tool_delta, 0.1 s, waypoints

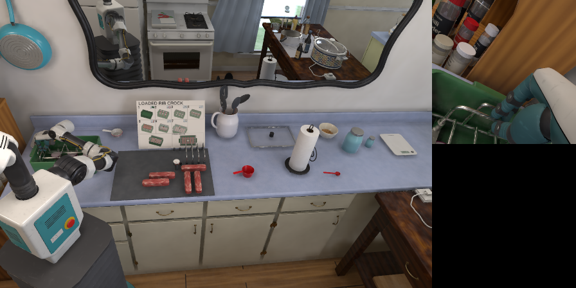R -886 1200 1226, -30 95 0, -95 -30 7, 2, tips 15 37 126, 23 52 126, 6 55 125, -10 41 60, -21 40 54. Base. Camera 1312, 5 66 75, 100 -7 0

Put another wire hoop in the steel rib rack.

R500500500500500500510t500495500i500509501m500506500r500500501l500500501 B500500500
